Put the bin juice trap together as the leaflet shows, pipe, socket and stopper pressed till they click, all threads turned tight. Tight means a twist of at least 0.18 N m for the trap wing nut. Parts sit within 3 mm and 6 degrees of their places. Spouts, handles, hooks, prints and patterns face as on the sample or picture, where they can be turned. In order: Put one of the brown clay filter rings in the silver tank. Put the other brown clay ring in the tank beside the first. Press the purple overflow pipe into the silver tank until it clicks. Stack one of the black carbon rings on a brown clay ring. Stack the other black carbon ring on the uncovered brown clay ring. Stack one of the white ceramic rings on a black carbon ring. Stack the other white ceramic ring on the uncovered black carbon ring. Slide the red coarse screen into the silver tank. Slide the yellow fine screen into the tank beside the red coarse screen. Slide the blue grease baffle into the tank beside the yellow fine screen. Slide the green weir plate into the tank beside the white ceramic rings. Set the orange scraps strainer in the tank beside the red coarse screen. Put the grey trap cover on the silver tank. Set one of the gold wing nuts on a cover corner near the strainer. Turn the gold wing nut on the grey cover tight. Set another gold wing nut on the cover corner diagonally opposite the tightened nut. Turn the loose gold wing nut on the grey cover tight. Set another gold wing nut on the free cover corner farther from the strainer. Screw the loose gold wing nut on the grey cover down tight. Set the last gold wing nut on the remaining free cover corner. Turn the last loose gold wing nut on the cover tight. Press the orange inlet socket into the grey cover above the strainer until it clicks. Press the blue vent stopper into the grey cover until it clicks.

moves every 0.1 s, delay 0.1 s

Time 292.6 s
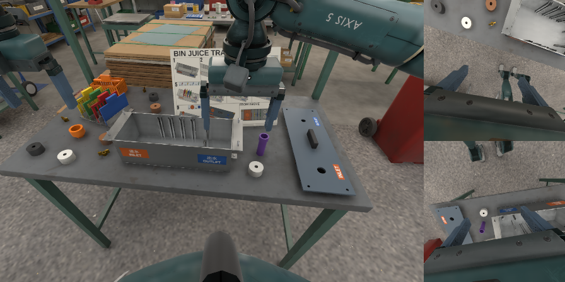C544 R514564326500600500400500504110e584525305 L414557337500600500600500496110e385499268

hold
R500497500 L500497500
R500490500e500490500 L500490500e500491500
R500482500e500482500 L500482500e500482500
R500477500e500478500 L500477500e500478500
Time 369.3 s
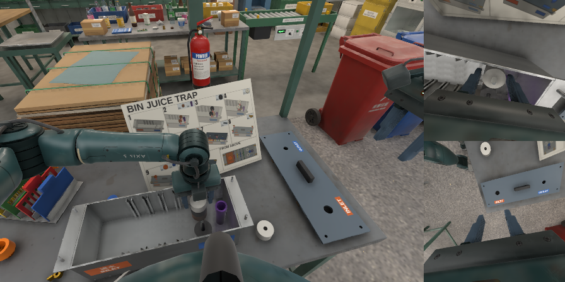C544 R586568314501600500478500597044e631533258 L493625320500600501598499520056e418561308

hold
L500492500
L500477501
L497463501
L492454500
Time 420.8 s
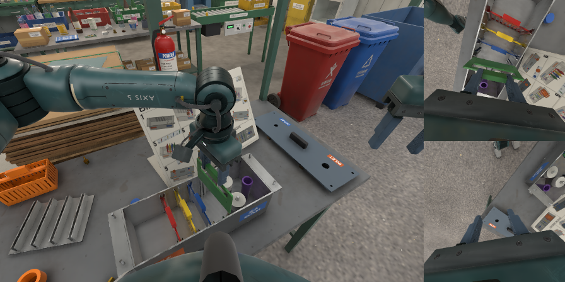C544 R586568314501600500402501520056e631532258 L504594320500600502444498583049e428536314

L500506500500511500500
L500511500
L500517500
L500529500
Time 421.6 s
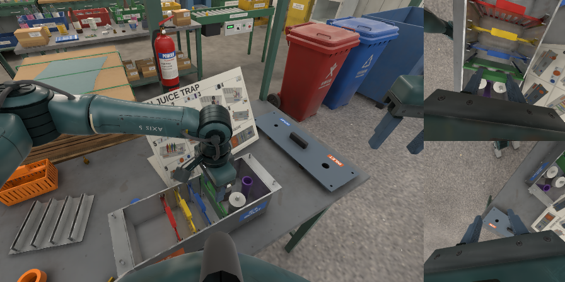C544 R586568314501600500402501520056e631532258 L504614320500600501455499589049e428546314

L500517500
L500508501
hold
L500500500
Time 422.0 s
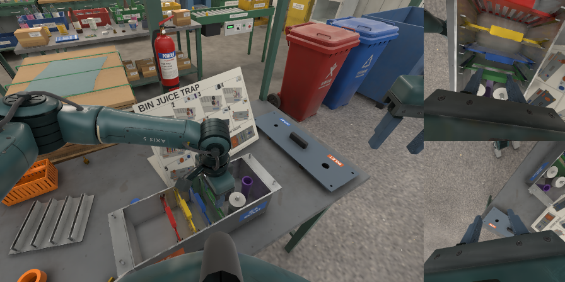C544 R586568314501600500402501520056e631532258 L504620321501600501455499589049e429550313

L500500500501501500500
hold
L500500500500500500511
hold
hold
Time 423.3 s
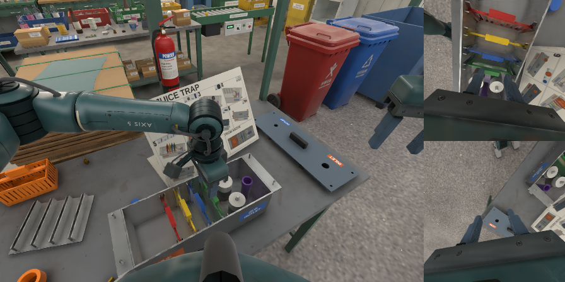C544 R586568314501600500402501520056e631532258 L498608322501600502455499589039e422544312

L447500508e456497480
L447500509
L448500509
L448500508
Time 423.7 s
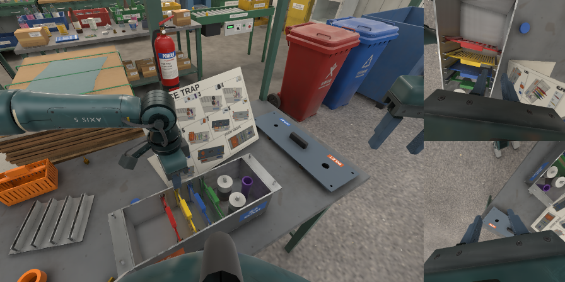C544 R586568314501600500402501520056e631532258 L476607326501600502455499589030e403541304

L447500508
L447500509
L447500509500499501500
L448500508e476495472
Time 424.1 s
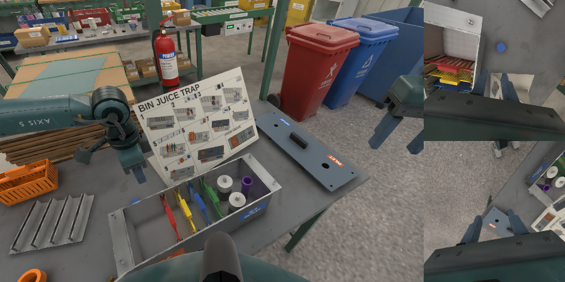C544 R586568314501600500402501520056e631532258 L453606330501600502455499589030e387541291

L448500508
L448499509
L448500508
L448500508
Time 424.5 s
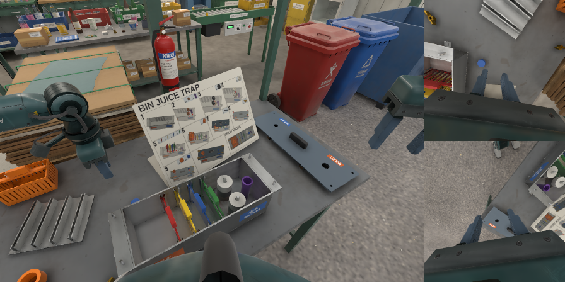C544 R586568314501600500402501520056e631532258 L430606334500600502454499589030e378540279

L447500509
L448500509
L448500508
L448499508
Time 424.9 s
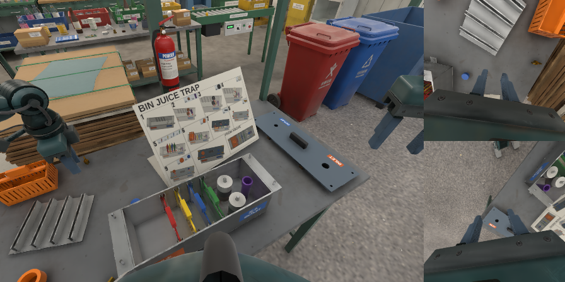C544 R586568314501600500402501520056e631532258 L407606338500600502454499589030e373541270

L448499509
L448500509e498497499
L448501509
L447499509
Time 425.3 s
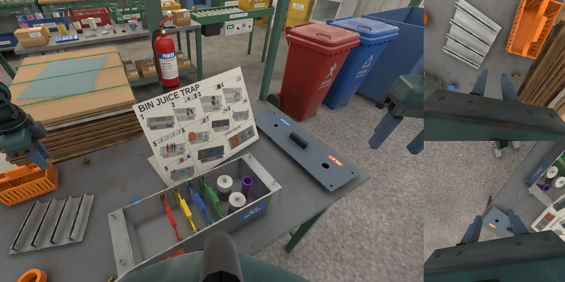C544 R586568314501600500402501520056e631532258 L384606343500600501454499589030e372540267

L447500508
L449500508
L459500507
L471500506500499501500
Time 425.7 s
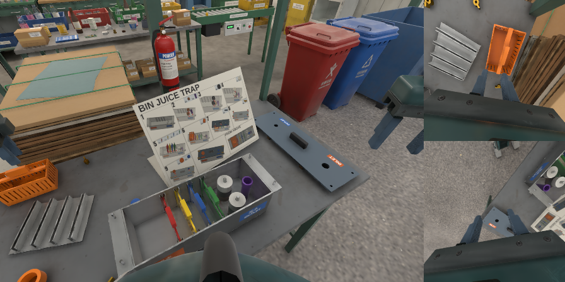C544 R586568314501600500402501520056e631532258 L361606347500600501454499589030e374541272

L485500504
hold
L500500500
hold
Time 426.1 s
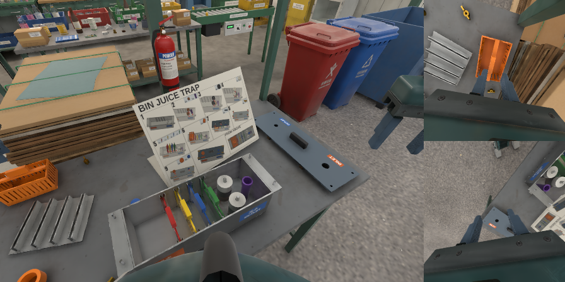C544 R586568314501600500402501520056e631532258 L353606349499600501453498588030e376542276

hold
hold
hold
L501511498500501500500
L502523496500501499500
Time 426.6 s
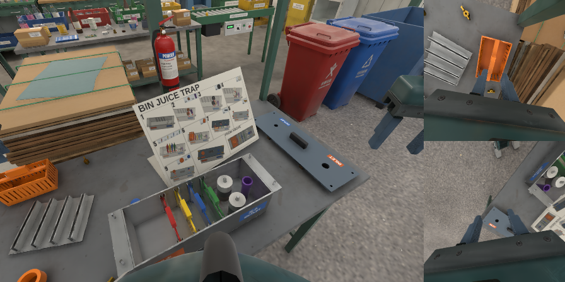C544 R586568314501600500402501520056e631532258 L353606348499600502453498588030e376542276

L502531495
L501533497
L501527499
L500518500
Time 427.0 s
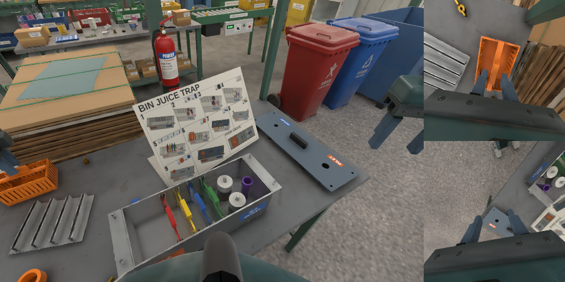C544 R586568314501600500402501520056e631532258 L354620347500600501454499589030e376546276

L500508500
hold
hold
L499500500500500500470
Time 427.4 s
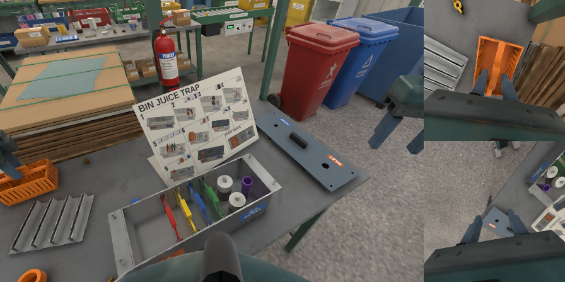C544 R586568314501600500402501520056e631532258 L354623347500600501454499589030e377548277

hold
L500500500
hold
hold
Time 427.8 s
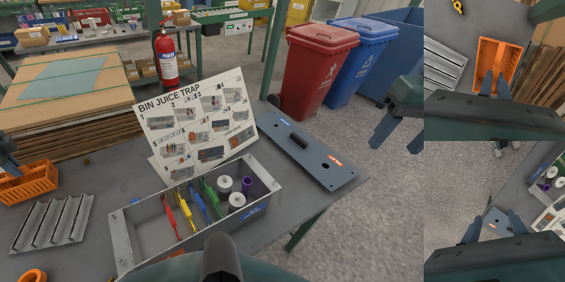C544 R586568314501600500402501520056e631532258 L354623347500600501454499589012e377548277

hold
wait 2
L500491500
L500481500
L501472500
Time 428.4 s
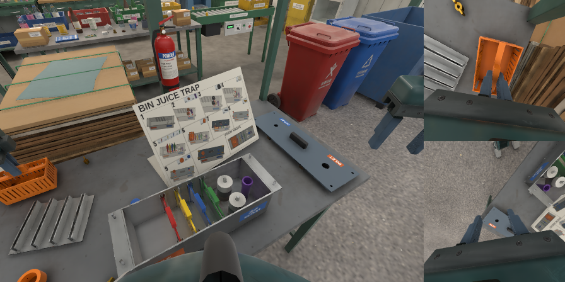C544 R586568314501600500402501520056e631532257 L354621347500600501454499589011e377547277

L500468500
L500473500
L500481500
L500490500
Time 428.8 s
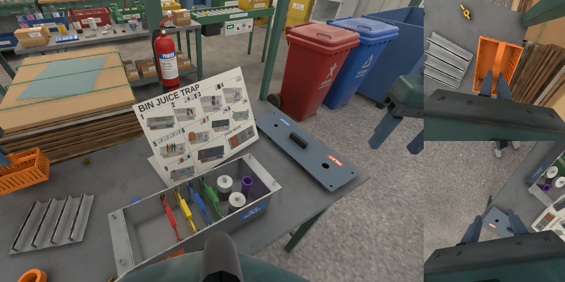C544 R586568314501600500402501520056e631532258 L353609347500600501454499589011e375543274

hold
hold
hold
B500499503
B499495513
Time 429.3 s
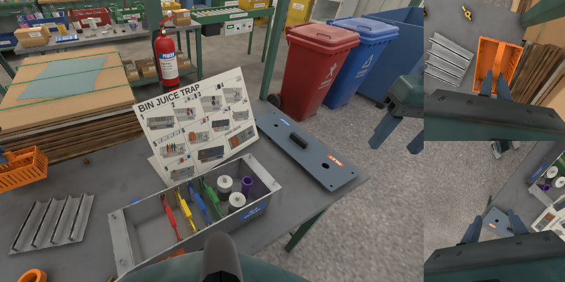C544 R586568314501600500402501520056e631532257 L353607347500600501454499589011e375542274

B497489528
B496484542
B495480553
B495476562
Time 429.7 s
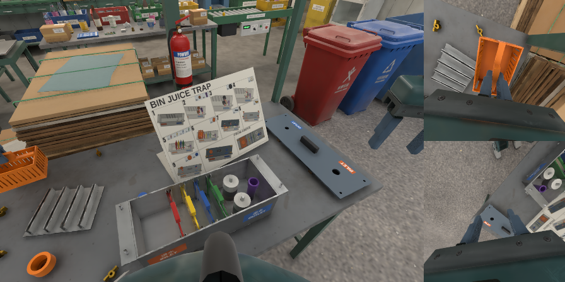C544 R586568314501600500402501520056e631532255 L353607347500600501454499589011e375542277

B494474568
B494473572
B494473572
B495474569
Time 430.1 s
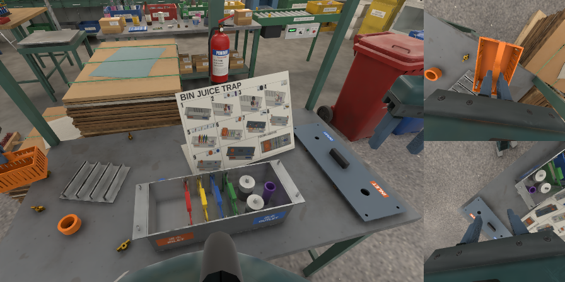C544 R586568314501600500402501520056e631532255 L353607347500600502454499589011e375542278

B495476563
B495479554
B496484542
B497489530
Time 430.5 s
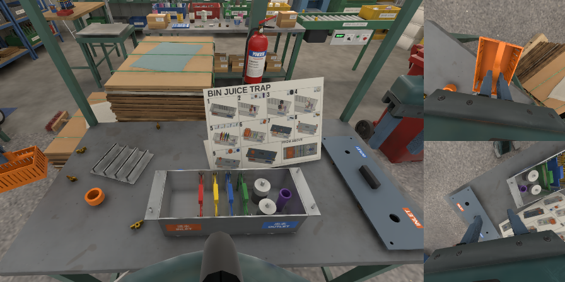C544 R586568314501600500402501520056e631532256 L353607347500600502454499589011e375542276

B499495515
hold
hold
hold
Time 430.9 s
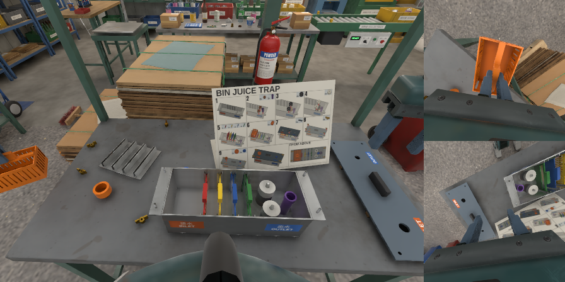C544 R586568314501600500402501520056e631532258 L354607347500600501454499589011e375542274

hold
hold
hold
L511493498500505500500
L524485496500511500500
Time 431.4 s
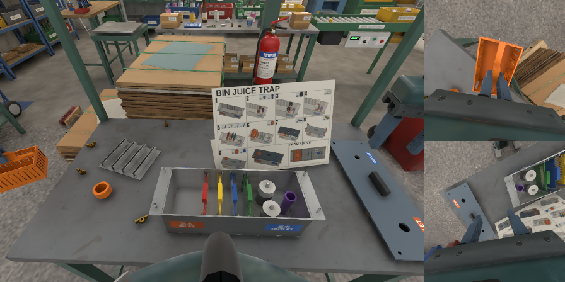C544 R586568314501600500402501520056e631532258 L353607347500600501454499589011e375542274

L536477494500516500500
L543473493500520500500
L546471493500521500500
L546471493499521499500
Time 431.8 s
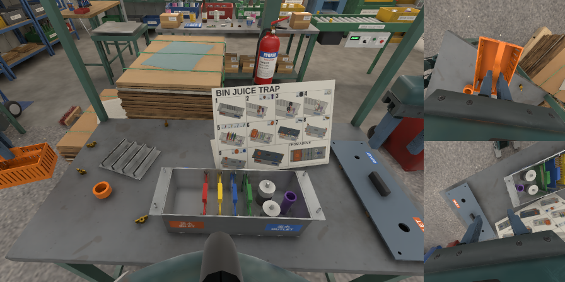C544 R586568314501600500402501520056e631532258 L368598344499600502475498597011e372540267

L548473493499522499500
L550477492500523500500
L551481492500524500500
L552486492499524499500
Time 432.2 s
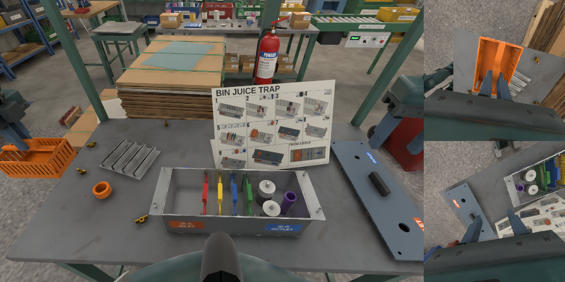C544 R586568314501600500402501520056e631532258 L389587340499600502508498600011e371538265

L554492492499525499500e505494511
L555496492500525500500
L555498491500525500500
L555500491499525499500
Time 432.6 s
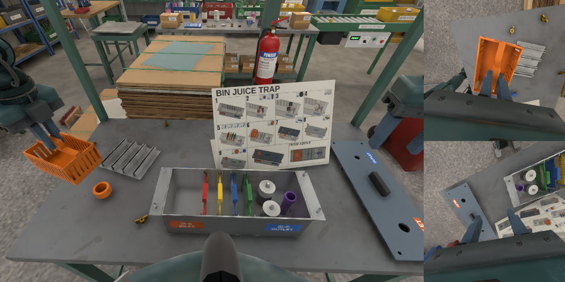C544 R586568314501600500402501520056e631532258 L412583336499600502544499590011e373536270

L555500492499525499500
L554500492500524500500
L554500492500525500500e519494528
L554499492500525499500
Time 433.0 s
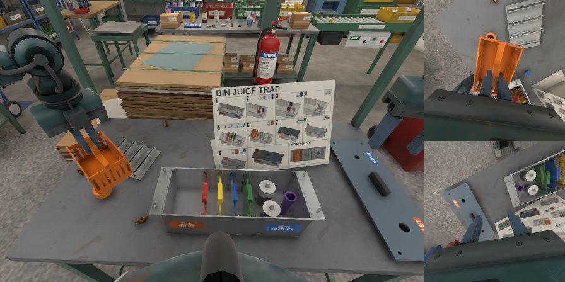C544 R586568314501600500402501520056e631532258 L436583332499600501574500567011e379535281

L554499492500525499500
L555500491500525500500
L555500491500525500500
L553501492500524499500
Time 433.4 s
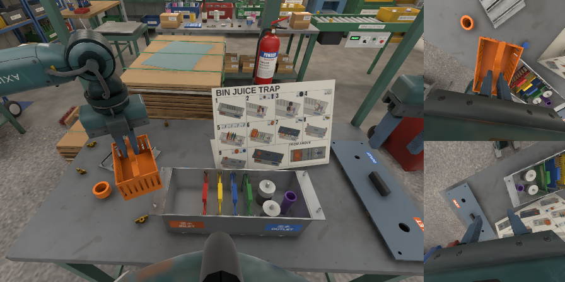C544 R586568314501600500402501520056e631532258 L460583327499600502594500534011e391533294

L551507493500523499500e537498526
L546516493500521500500
L530523495500514500500
L512524498500506499500
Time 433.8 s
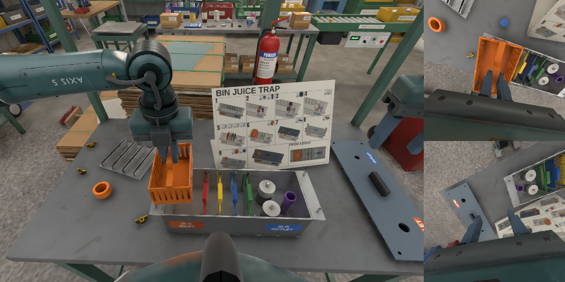C544 R586568314501600500402501520056e631532258 L481587324499600502600501499011e407533306

L502515500
hold
hold
hold
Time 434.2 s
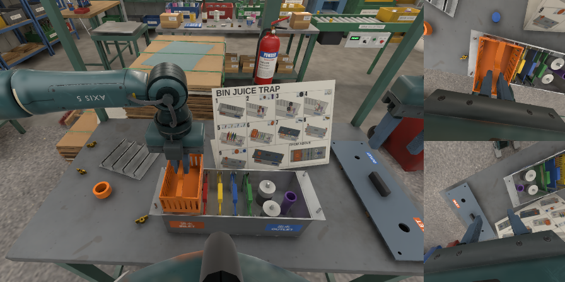C544 R586568314501600500402501520056e631532258 L485594323500600502600500494011e410537308

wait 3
L500500500
hold
hold
L500505501
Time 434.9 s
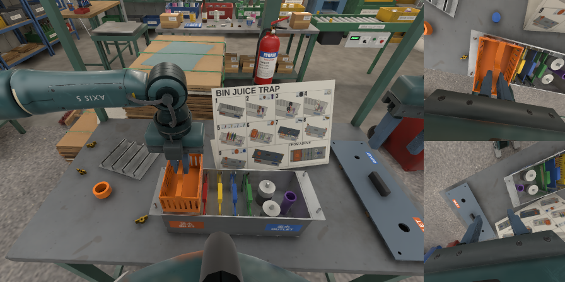C544 R586568314501600500402501520056e631532258 L485594323500600502600500494011e410537308

L499510502500500501500
L499511502
L500512501
L501517499
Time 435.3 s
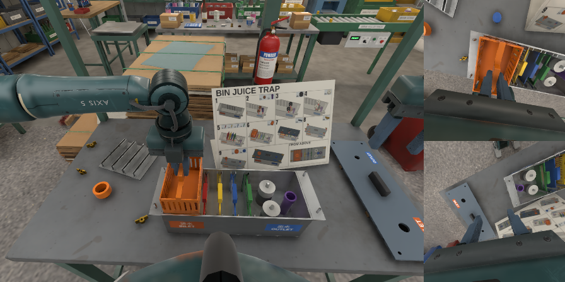C544 R586568314501600500402501520056e631532258 L484596324499600502600501494011e410539308

L500523499
L500532500
L500539500
L500536500
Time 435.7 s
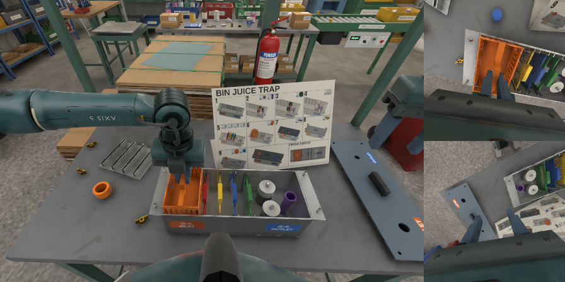C544 R586568314501600500402501520056e631532258 L485607324499600502600501494011e411544308

L500528500
L500519500
L500513500
L500506500
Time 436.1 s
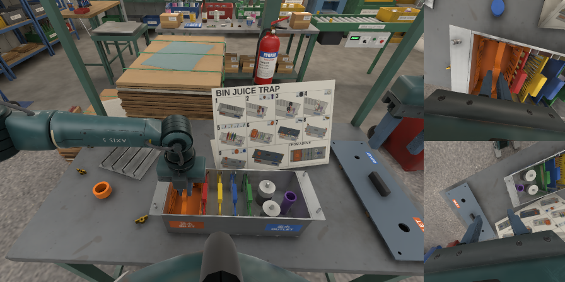C544 R586568314501600500402501520056e631532258 L485620324500600501600500494011e412551308

hold
L500501499
hold
R501501501500501500540 L500501500500500500515
R507507503500506500540
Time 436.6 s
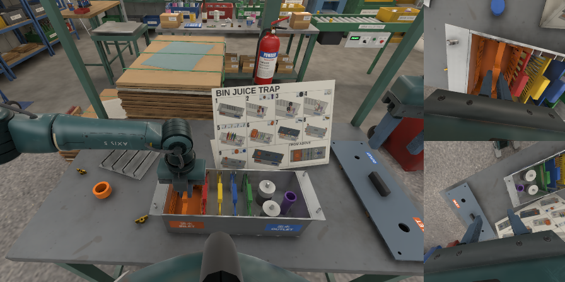C544 R586568314501600500402501520056e631532258 L485622324500600502600500494011e412552308

R515514507500512500540
R523522511500518500534
R529528515500523500500 L500497500
R532531516500526500500 L500485500
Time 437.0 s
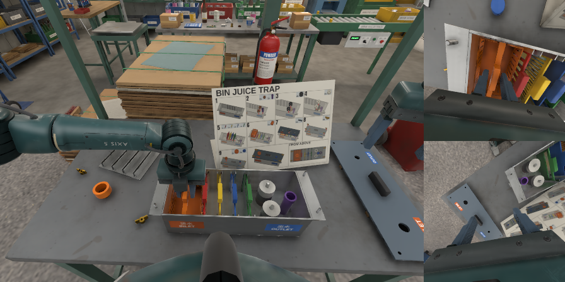C544 R590572316501600500405501532080e632534256 L485622324500600501600500494026e412552308

R533533517500528500500 L498470500
R534533517500528500500 L493457500
R533532516500527500500 L487451499
R533532516501527499500 L482449499e482472492
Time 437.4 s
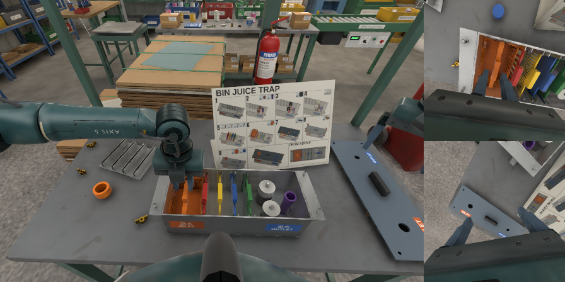C544 R606588324500600499429501571100e632538255 L483610324500600502600500494026e409546307

R533532517501527499500 L480450499e483472490
R533532517501527500500 L479449499
R532532517500527500500 L478450499
R531531516500526500500 L474453499
